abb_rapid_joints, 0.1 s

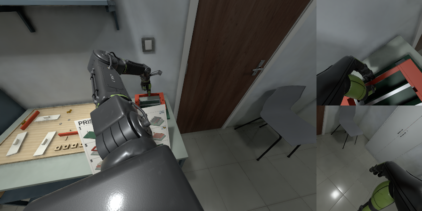R joints 128 92 -83 125 -85 97 -147, 331 -376 1211, 0 0 -100, 100 1 0, 96, tips 15 -12 123, 21 106 124, 4 106 125, -13 107 122, -28 104 102. L joints 27 103 -61 72 98 -49 52, 266 726 920, -5 -31 -95, -24 -92 32, 9, tips 15 -34 124, 23 -58 126, 7 -59 126, -10 -43 56, -22 -41 51. Torso joints 459. Base. Head 66 43. Camera 55 79 1433, 30 67 -68, 91 -41 0
T_ROB_R: MoveAbsJ [128.4,92.4,-83.0,125.2,-85.0,96.5,-147.2], vmax, fine, tool0;
T_ROB_R: g_MoveTo 96.0;
T_ROB_R: Set_thumb [15.0,-12.1,123.1];
T_ROB_R: Set_index [21.1,105.7,124.2];
T_ROB_R: Set_middle [4.0,106.3,125.3];
T_ROB_R: Set_ring [-12.5,106.7,121.6];
T_ROB_R: Set_little [-28.1,104.4,102.2];
T_ROB_L: MoveAbsJ [26.6,102.6,-61.3,71.8,98.3,-48.6,51.8], vmax, fine, tool0;
T_ROB_L: g_MoveTo 8.8;
T_ROB_L: Set_thumb [15.2,-34.4,124.2];
T_ROB_L: Set_index [23.3,-57.8,126.0];
T_ROB_L: Set_middle [7.3,-58.7,126.2];
T_ROB_L: Set_ring [-9.9,-43.2,56.1];
T_ROB_L: Set_little [-21.7,-41.5,50.7];
Set_torso [458.8];
Set_base [0.0,0.0,0.0];
Set_head [65.9,43.1];

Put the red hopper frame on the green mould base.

T_ROB_R: MoveAbsJ [128.4,92.7,-83.0,125.1,-85.0,96.5,-147.6], vmax, fine, tool0;
T_ROB_R: Set_thumb [14.9,-12.0,123.1];
T_ROB_L: MoveAbsJ [26.3,100.1,-61.9,69.2,99.3,-48.7,50.2], vmax, fine, tool0;
T_ROB_L: g_MoveTo 0.0;
T_ROB_L: Set_thumb [17.3,-58.2,114.5];
T_ROB_L: Set_index [21.8,-46.7,122.1];
T_ROB_L: Set_middle [6.3,-49.6,122.8];
T_ROB_L: Set_ring [-10.0,-43.0,56.0];
T_ROB_L: Set_little [-21.2,-41.1,50.9];
Set_base [-0.1,-0.1,0.0];
